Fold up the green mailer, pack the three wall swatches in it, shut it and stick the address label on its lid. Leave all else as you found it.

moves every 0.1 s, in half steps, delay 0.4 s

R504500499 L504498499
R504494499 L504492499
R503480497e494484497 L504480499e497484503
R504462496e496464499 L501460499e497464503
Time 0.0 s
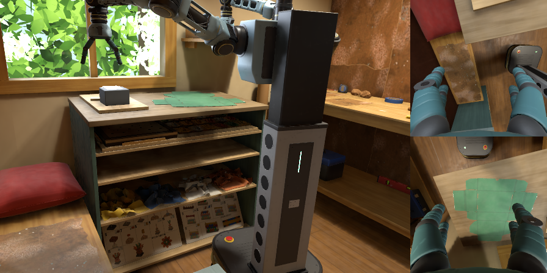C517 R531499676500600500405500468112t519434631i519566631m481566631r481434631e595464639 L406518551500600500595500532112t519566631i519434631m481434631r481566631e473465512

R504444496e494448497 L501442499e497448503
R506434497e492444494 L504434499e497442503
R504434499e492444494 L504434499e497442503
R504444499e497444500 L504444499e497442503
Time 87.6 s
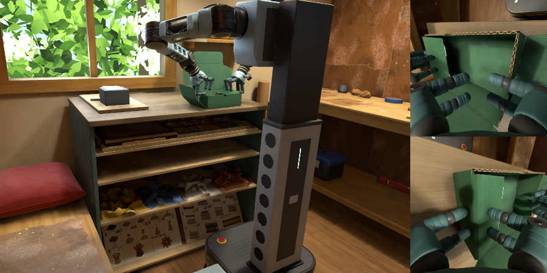C517 R543566681458586470430448450028t519476614i519520613m481520613r481479613e632496670 L508562657547580536435559453025t519520609i519480609m481480609r481521610e455493571

R504524504496500504500t500500501i500487497m500487497r500503500
R504520507494500508500t500505497i500491499m500491499r500506498
R504516507489500514500t500506496i500493499m500493499r500506497
R506514509486500520500t500504498i500495499m500495499r500505498
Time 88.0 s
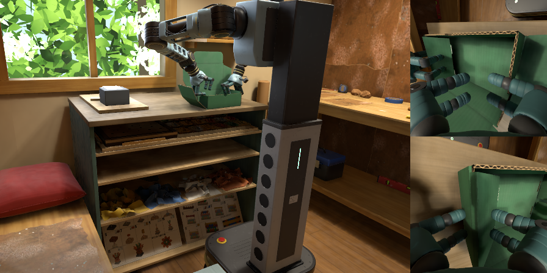C517 R542571681470593478424463446035t519473611i519524609m481524609r481474611e627495671 L508562657548580536435560453025t519520609i519480609m481480609r481521610e455493571

R507512507483500522500t500503498i500495498m500495498r500504498 Lt500503503
R507512507483500522500r500504498
R507512507486500520500t500502499i500494497m500494497 Lr500509504
R507512507490500513500t500502499r500504499 Lt500504502
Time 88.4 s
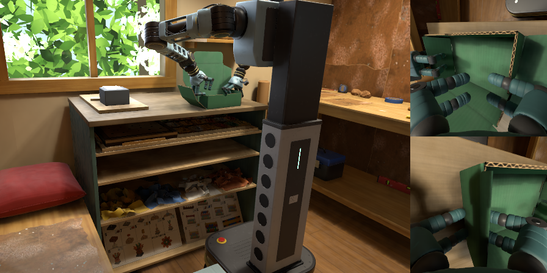C517 R542574681466591476426459447023t519474612i519513607m481513607r481476611e628497671 L508562657548580536435560453025t519520609i519480609m481480609r481521610e455493571

Rt500502499i500493495m500493495
Rt500502499i500492495m500492495r500504499
Rr500504499
Rt500502499i500491494m500491494r500504499
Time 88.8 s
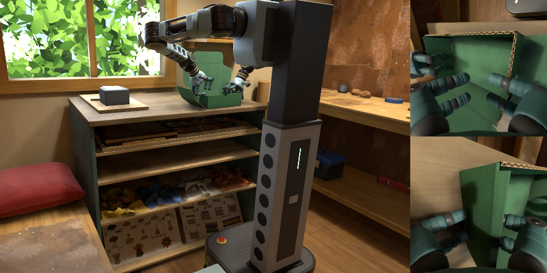C517 R542574681456584469431446451020t519477611i519513608m481513608r481479609e631501669 L508562657548580536435560453024t519520609i519480609m481480609r481521610e455493571

R503510506m500491494r500505499
R503514506i500491494 Lr500509504
R504522504t500502499m500491493r500506498 Lt500504502
R504530504r500506498
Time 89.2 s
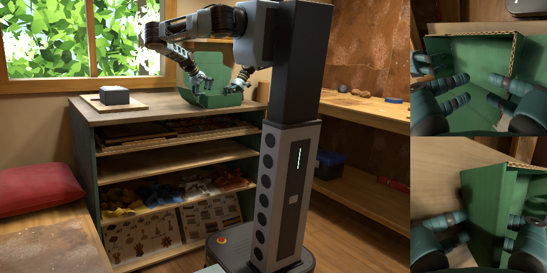C517 R542575681454583467433444452017t519479610i519513607m481513607r481481608e632502669 L508562657548580536435560453024t519520609i519480609m481480609r481521610e455493571

R503534503t500502500i500491494m500491494
R500534503t500502500m500491494r500504501e492508497
R501532501t500501500r500502503
R501534501i500493495m500492495r500501504 Lr500508503
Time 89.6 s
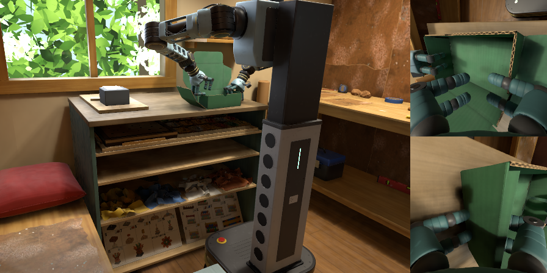C517 R543575681454583468433444452014t519481609i519511606m481511606r481482607e631502669 L508562657548580536435560453025t519521609i519480609m481480609r481521610e455493571

R501536501496498501500t500499500m500493495r500500504
R501538501t500498501i500494496m500494496r500499505
hold
hold
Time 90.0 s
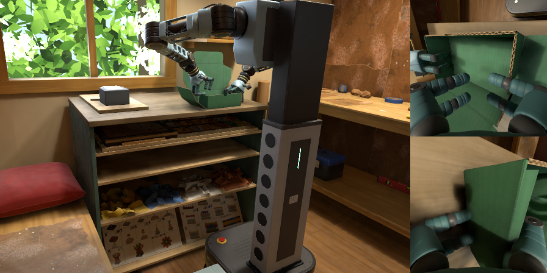C517 R543577681454583468432444452011t519483608i519510606m481510606r481486603e631502669 L508562657548580536435560454025t519521609i519480609m481480609r481521610e455493571

R501530501m500493496 Lr500507503
R501524501r500501503
R501518501t500501500i500493495m500493495
R501514501
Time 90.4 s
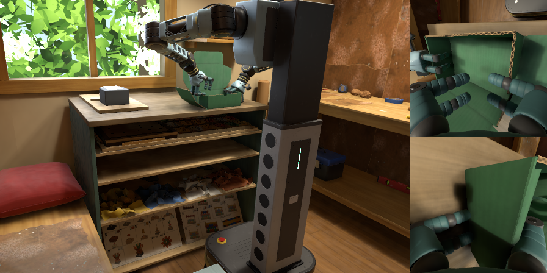C517 R543578682454583469432444452013t519481609i519510606m481510606r481485604e630502669 L508562657548580536435560454025t519521609i519480609m481480609r481521609e455494571

hold
Ri500494496 Lr500507504
Rm500494496
Rt500499500
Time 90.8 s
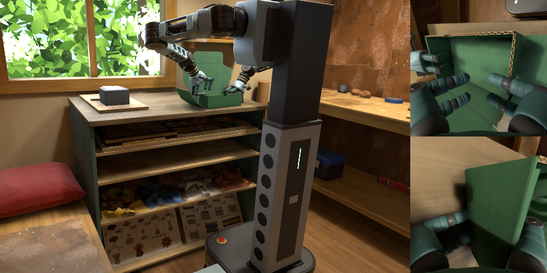C517 R543578682454583469432445452013t519481609i519510606m481510606r481484605e630502669 L508562657548580535435560454025t519521609i519480609m481480609r481521609e455494571

Lr500506504
hold
L503508500
Rt500501500 L503490500t500504503
Rm500493495r500502502 L501474499t500514507i500491505m500491504r500517507
L497464497t501522511i500482512m500482511r500528512
L485448487t500520510m500484510r500528510
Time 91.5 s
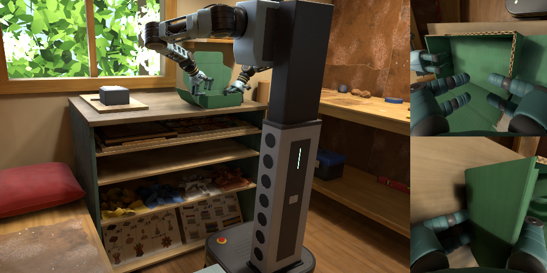C517 R543578681454583469432444452013t519480609i519510606m481510606r481484605e630502669 L508562657548580536435560453025t519521609i519480609m481480609r481521609e455493571

Rm500494496 L468432476503502497500t500510505r500514505
L442422459504502496500t500502501i500495502m500495502r500501500e474466430
Rr500501502 L418424443503500494500t500496499r500495498e472464409
L402438431504500493500r500494498
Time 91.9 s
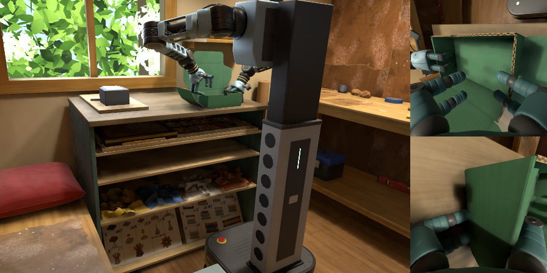C517 R543578682454583468432444452012t519481609i519510606m481510606r481484605e631502669 L508558656550579536436561454051t519536618i519470616m481470616r481538619e454493569

Ri500495496m500495496 L390460423t500497499
Rt500499500 L385488420503502494500r500497499
L383512418501502493500
L390538423504502493500
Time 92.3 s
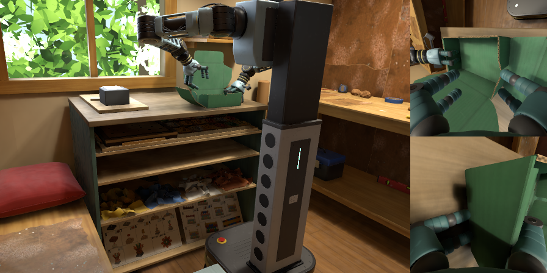C517 R543578682454583468433444452012t519481609i519510606m481510606r481484605e631502668 L499546650551577538437564455062t519541621i519462620m481462620r481542621e450488560

Rm500494496 L400568430503500494500
Rt500501500i500494496r500502502 L420582444503500494500
L441580460
Ri500494495m500493495 L465560476
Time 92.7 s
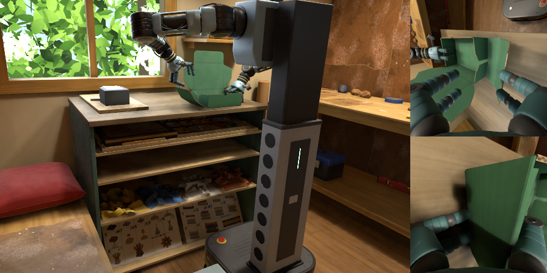C517 R543578682453583468433443452013t519480609i519510606m481510606r481484605e631502668 L481544637554574539439567457061t519538620i519462620m481462620r481539620e449486543

L483536489500500500500
Ri500494496m500494496
Rr500501502 L499506501
Ri500495496
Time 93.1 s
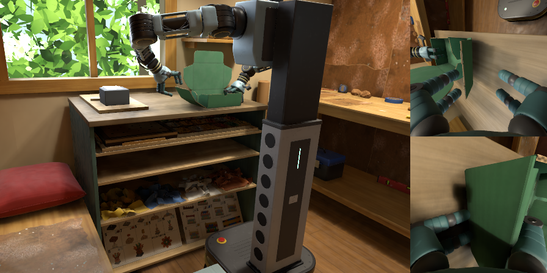C517 R543578682453583468433444452012t519481609i519510606m481510606r481484605e631502668 L468555628557572540442570458061t519538620i519462620m481462620r481539620e450489536

Rm500495496
hold
hold
Rt500499500 L501500504
L501502507
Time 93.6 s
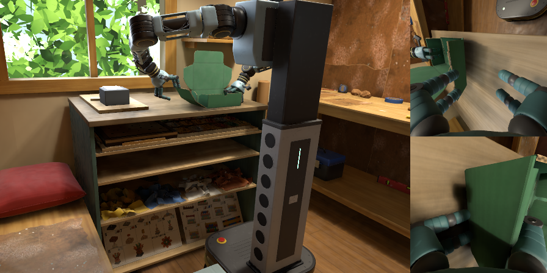C517 R543578682453583468433444452012t519481609i519510606m481510606r481484605e631502668 L467558627557572540441570459061t519538620i519462620m481462620r481539620e450490536

hold
Rt500501500m500494496
Ri500494496r500502502
L501500501
Le499492501
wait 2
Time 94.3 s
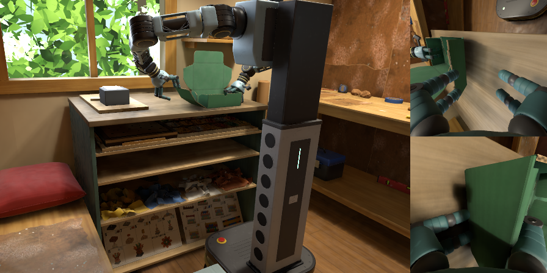C517 R543578682453583468433444452012t519481609i519510606m481510606r481484605e631502668 L467559627557572540441570459061t519538620i519462620m481462620r481539620e450490536

L506516506
Ri500495496r500501502 L513530510
Rm500495496 L531542520503498494500
Rt500499500 L546540533507498490500
L563520544511498483500
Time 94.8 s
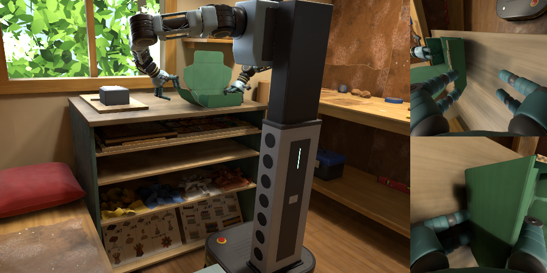C517 R543578682453583468433444452012t519481609i519509606m481510606r481484605e631502668 L467558627557572540441570459061t519538620i519462620m481462620r481539620e450489536

L572496553514500480500
L577478556516500476500
Rt500501500i500494496m500494496r500502502 L579474557517500475500
L583482559517500478500e507526535
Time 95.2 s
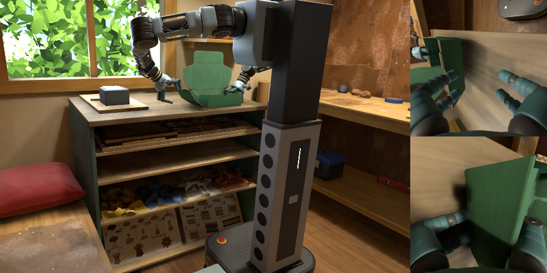C517 R543578682453583468433444452012t519481609i519510606m481510606r481484605e631502668 L470564629558570542443572459061t519538620i519462620m481462620r481539620e450492539

L583492562514500483500
L583500559504500496500
L579502557494498508500t500499500i500501500m500501500r500499500
Ri500495496r500501502 L570504549480500525500t500496499i500505499m500505499r500494499
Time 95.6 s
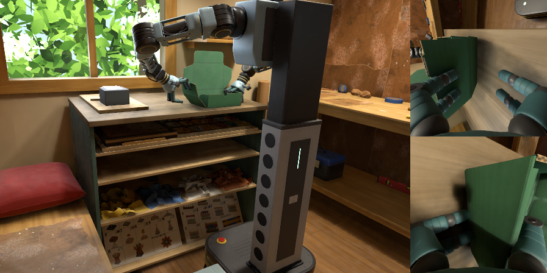C517 R543578682453583468433444452013t519480609i519509606m481510606r481484605e631502668 L482562638566559547452581465060t519538620i519462620m481462620r481539620e451497544

L556510540471500539500t500493499i500510498m500510498r500489498e501440589
Rm500495496 L542516531463500551500t500488497i500517495m500518495r500482495
L529526524458500560500t500489496i500517494m500516494r500483494
L518538516457500562500t500487493i500519491m500518491r500481491
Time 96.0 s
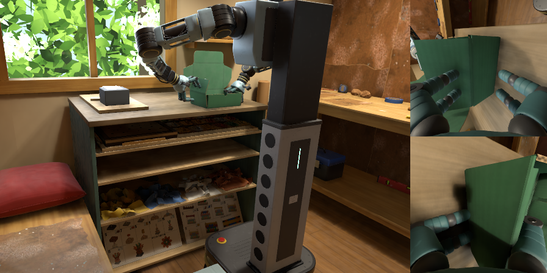C517 R543578682454583468433444452012t519481609i519509606m481510606r481484605e631502668 L495561647569553549457585469060t519538620i519462620m481462620r481538620e452500551

R503514500 L511546511460500559500t500495497i500508496m500509496r500491496
L507546510470500544500t500502500i500499500m500499500r500498500
L506542509481500527500t500508504i500491504m500491504r500507505
L503536506t500508503i500489504m500489504r500509505
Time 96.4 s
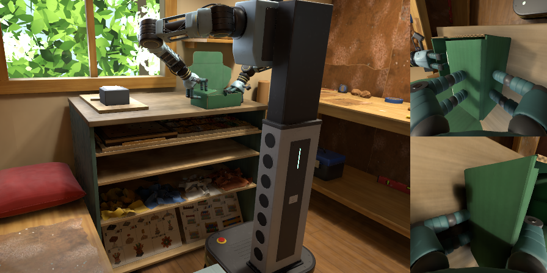C517 R542578682454583469432444452012t519481609i519509606m481510606r481483605e631502668 L503563652554575538439566456035t519527617i519476616m481476616r481525616e452490566

L500530500497500503500r500506504
L497524497501500499500t500500499i500499499m500499499r500500499
L494520497506500494500t500497498i500502498m500503498r500497498
L494518497509500489500t500497497i500504497m500504497r500496497
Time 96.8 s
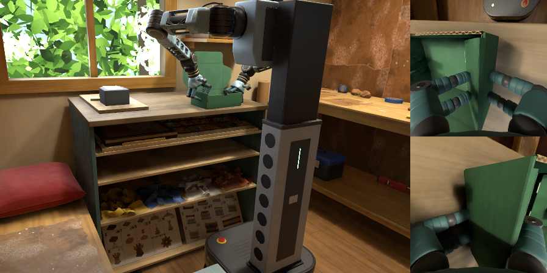C517 R543578682454583468433444452012t519481609i519509606m481510606r481483605e631502669 L503569653532592523425539446030t519526616i519479614m481479614r481522613e458482580

L494514497511500483500t500497497i500505497m500505497r500496497
L494512497514500477500t500496497i500505497m500505497r500495497
L494508497517500475500t500496497i500506496m500506496r500495496
L494508497516500479500t500496497i500507495m500507495r500495496e488530465
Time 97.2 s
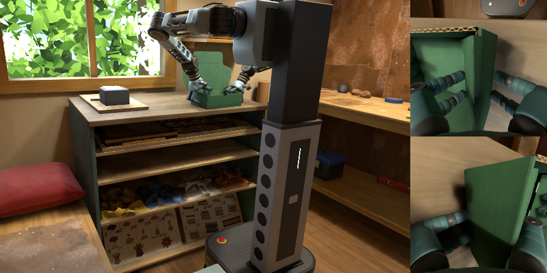C517 R543578682454583468433444452012t519481609i519509606m481510606r481483605e631502669 L503573653531592522425538446039t519529616i519473615m481474615r481526615e458484581

L494504497513500485500t500495496i500508494m500508494r500494495
Lt500492493i500512490m500512490r500490492
Lt500490494i500514490m500514490r500489493
Lm500514491
